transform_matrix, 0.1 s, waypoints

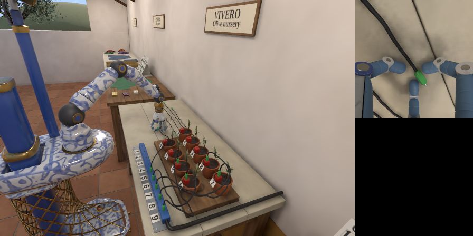R 564 154 -1, -1 -1 -100, -46 89 -1, 29, tips 0 -23 132, 20 11 132, -19 11 132. Base. Camera 143 -928 680, 41 79 -45, 89 -45 3
matrix: -0.886 -0.463 -0.006 0.564 -0.463 0.886 -0.012 0.154 0.011 -0.008 -1.000 -0.001; gripper: 0.029; thumb: 0.000 -0.023 0.132; index: 0.020 0.011 0.132; middle: -0.019 0.011 0.132
base: 0.000 0.000 0.000

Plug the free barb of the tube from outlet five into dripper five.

matrix: -0.884 -0.467 -0.006 0.564 -0.467 0.884 -0.012 0.154 0.011 -0.008 -1.000 -0.006; gripper: 0.018; thumb: 0.000 -0.017 0.133; index: 0.013 0.008 0.133; middle: -0.014 0.008 0.133
